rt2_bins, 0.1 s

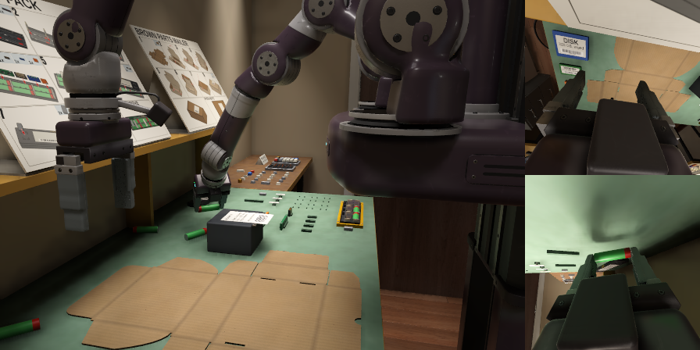R 536 -410 47, 34 -55 -77, 83 56 -3, 64. L 441 206 220, 0 0 -100, 0 -100 0, 94. Base. Camera 95 670 384, 24 -95 -21, -97 -25 1

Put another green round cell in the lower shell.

0 113 118 129 135 131 106 109 128 128 128 128 128 128 0 128 128 128
